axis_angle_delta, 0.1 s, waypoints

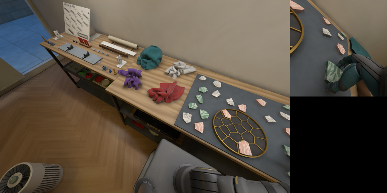R 447 -418 27, 0 0 -100, 94 -33 0, 52, tips 13 7 105, 18 71 105, 3 71 105. Base. Camera 1 194 635, 49 29 -82, 51 -86 0

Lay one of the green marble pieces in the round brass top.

position: 0.0 0.0 0.0; rotation: 0.49 -0.87 -0.03 0.5; gripper: 3.3; thumb: 0.0 0.6 0.0; index: 0.0 -0.4 0.0; middle: 0.0 -0.2 0.0
base: 0.0 0.1 0.0
